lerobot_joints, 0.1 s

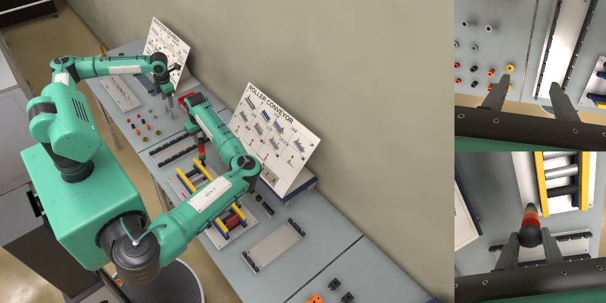R joints 81 -8 -88 76 80 -91 -6, 524 195 194, 0 0 -100, -100 1 0, 33. L joints 78 76 -80 107 86 -88 31, 520 460 229, 1 -1 -100, -1 -100 1, 60. Torso joints 769. Base. Camera 79 -618 1217, 37 52 -77, 80 -60 -1
{"right_j1.pos": 80.5, "right_j2.pos": -8.3, "right_j3.pos": -88.1, "right_j4.pos": 75.6, "right_j5.pos": 79.7, "right_j6.pos": -90.7, "right_j7.pos": -5.8, "right_grip.pos": 30, "left_j1.pos": 78.1, "left_j2.pos": 75.8, "left_j3.pos": -80.1, "left_j4.pos": 107.3, "left_j5.pos": 86.4, "left_j6.pos": -88.4, "left_j7.pos": 30.7, "left_grip.pos": 54, "t1.pos": 768.5, "forward.pos": 0.0, "left.pos": 0.0, "turn_left.pos": 0.0}

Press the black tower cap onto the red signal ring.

{"right_j1.pos": 80.5, "right_j2.pos": -8.3, "right_j3.pos": -88.1, "right_j4.pos": 75.5, "right_j5.pos": 79.7, "right_j6.pos": -90.8, "right_j7.pos": -5.9, "right_grip.pos": 1, "left_j1.pos": 78.1, "left_j2.pos": 75.8, "left_j3.pos": -80.1, "left_j4.pos": 107.3, "left_j5.pos": 86.4, "left_j6.pos": -88.4, "left_j7.pos": 30.7, "left_grip.pos": 54, "t1.pos": 768.5, "forward.pos": 0.0, "left.pos": 0.0, "turn_left.pos": 0.0}
